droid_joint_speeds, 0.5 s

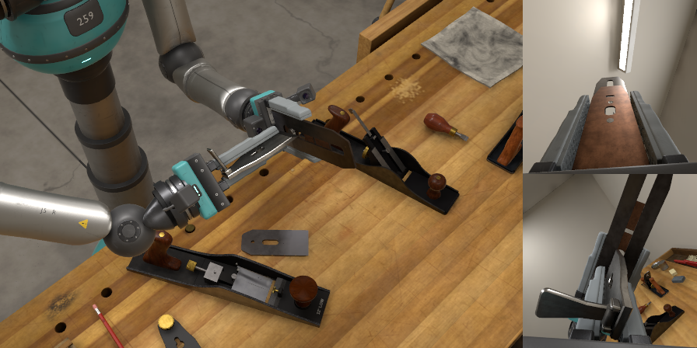R joints 83 41 -102 84 29 42 -84, 500 35 401, 18 98 13, 75 -5 -66, 12. L joints 10 -3 -11 105 -19 8 -70, 535 67 416, 81 -20 55, -53 13 84, 52. Torso joints 423. Camera 927 -350 1080, -46 39 -79, 68 73 -4

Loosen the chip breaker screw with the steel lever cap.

[-0.01, 0.00, 0.01, 0.00, 0.00, -0.01, 0.00, 1.00, 0.00, 0.00, 0.00, 0.00, 0.00, 0.00, 0.00, 0.48, 0.000]
